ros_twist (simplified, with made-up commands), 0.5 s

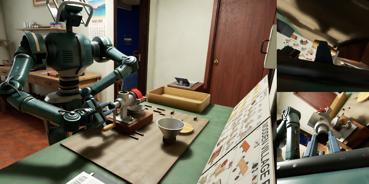R 496 -36 148, -18 98 0, 71 13 -69, 28. L 472 -61 53, 82 -6 -56, -13 95 -29, 0. Base. Camera 1163 -509 450, -69 67 -27, 69 72 3

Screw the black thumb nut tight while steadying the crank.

right_twist: {linear: {x: 0.000, y: 0.000, z: 0.000}, angular: {x: 0.00, y: 0.01, z: 0.00}}
right_gripper: {position: 0.044}
left_twist: {linear: {x: 0.000, y: 0.000, z: 0.000}, angular: {x: 0.00, y: 0.00, z: 0.00}}
left_gripper: {position: 0.000}
cmd_vel: {linear: {x: 0.000, y: 0.000}, angular: {z: 0.000}}
